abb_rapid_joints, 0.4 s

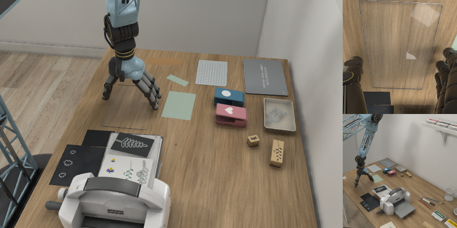R joints 0 65 25 127 68 -24 -55, 456 182 803, -1 0 -100, 100 0 -1, 152, tips 0 -90 177, 30 94 177, 0 89 179, -30 93 177. Torso joints 690. Camera 735 -637 1557, -12 70 -70, 99 15 -1
MoveAbsJ [-0.1,64.8,24.6,127.4,67.7,-24.1,-54.8], vmax, fine, tool0;
g_MoveTo 152.3;
Set_thumb [0.0,-89.9,176.9];
Set_index [30.3,94.0,176.7];
Set_middle [0.0,88.6,178.5];
Set_ring [-30.3,93.2,176.9];
Set_torso [690.3];

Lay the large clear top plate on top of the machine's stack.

MoveAbsJ [-0.1,65.1,24.6,127.3,67.5,-24.2,-54.6], vmax, fine, tool0;
Set_thumb [0.0,-88.3,175.2];
Set_index [30.3,84.7,177.6];
Set_middle [0.0,84.8,177.9];
Set_ring [-30.3,86.0,178.0];
